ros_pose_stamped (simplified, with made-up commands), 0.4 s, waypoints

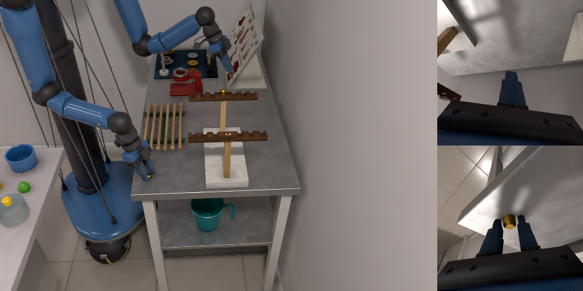R 469 -214 19, 37 0 -93, 0 100 0, 29. L 541 290 215, 45 5 -89, -10 100 0, 0. Base. Camera 1102 -927 989, -33 67 -67, 89 45 1
right_pose: {position: {x: 0.4693, y: -0.2144, z: 0.0190}, orientation: {x: -0.001, y: 0.982, z: 0.001, w: 0.191}}
right_gripper: {position: 0.0290}
left_pose: {position: {x: 0.5413, y: 0.2899, z: 0.2152}, orientation: {x: -0.048, y: 0.971, z: 0.014, w: 0.234}}
left_gripper: {position: 0.0000}
base: {forward: 0.0000, left: 0.0000, turn_left: 0.000}

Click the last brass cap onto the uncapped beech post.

right_pose: {position: {x: 0.4695, y: -0.2144, z: 0.0206}, orientation: {x: -0.001, y: 0.982, z: 0.001, w: 0.191}}
right_gripper: {position: 0.0002}
left_pose: {position: {x: 0.5412, y: 0.2900, z: 0.2151}, orientation: {x: -0.048, y: 0.971, z: 0.014, w: 0.235}}
base: {forward: 0.0001, left: 0.0000, turn_left: 0.000}
